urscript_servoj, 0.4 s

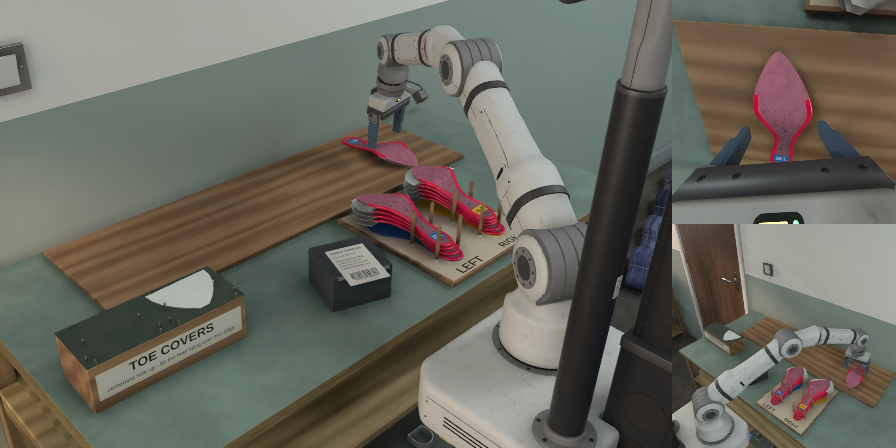R joints 26 56 53 1 63 -36, 734 -320 71, 14 -4 -99, -16 99 -6, 94. Torso joints 429. Base. Camera -419 921 833, 63 -59 -51, -68 -73 1
servoj([0.4500, 0.9718, 0.9228, 0.0258, 1.1071, -0.6200])
rq_move(38)
set_torso([0.429])
set_base([0.000, 0.000, 0.0000])

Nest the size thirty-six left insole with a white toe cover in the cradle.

servoj([0.4524, 0.9864, 0.9427, 0.0364, 1.0717, -0.6180])
